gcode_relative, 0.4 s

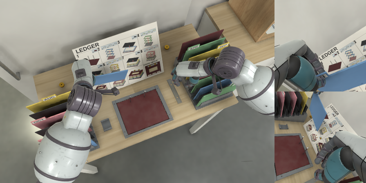R 835 -195 249, -1 -1 -100, 73 69 -2, 13, tips 21 41 153, 34 75 155, 9 75 154. L 973 176 318, 28 0 -96, -96 0 -28, 0, tips 22 -45 152, 31 -64 152, 8 -67 153. Base. Camera 539 125 1114, 35 -13 -93, -36 -93 -1

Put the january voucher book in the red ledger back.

T1 G91 G1 X0.0 Y0.0 Z0.0 A0.0 B0.0 C0.0 S13.0
T2 G91 G1 X-75.7 Y-30.9 Z-18.7 A0.0 B-16.7 C-0.5 S0.0
T2 M100 (thumb) 1.6 -8.7 -2.6
T2 M100 (index) 0.4 0.7 -1.0
T2 M100 (middle) -1.4 3.3 -0.5
